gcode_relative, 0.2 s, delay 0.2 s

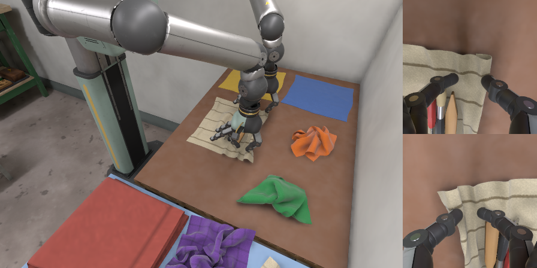R 594 -112 839, 0 -1 -100, -100 -1 0, 18, tips 0 -19 145, 23 102 129, 0 17 146, -23 102 129. L 588 116 839, 1 1 -100, 100 1 1, 29, tips 0 24 145, 23 -101 131, 0 -23 147, -23 -102 129. Base. Camera 726 -655 1429, -34 63 -70, 89 45 -2

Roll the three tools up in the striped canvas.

T1 G91 G1 X-0.1 Y-0.1 Z-0.6 A0.0 B0.0 C0.0 S18.5
T2 G91 G1 X-4.2 Y5.7 Z-1.8 A0.0 B0.0 C0.0 S21.6
T2 M100 (thumb) 0.0 -0.9 -1.0
T2 M100 (middle) 0.0 1.4 -1.0
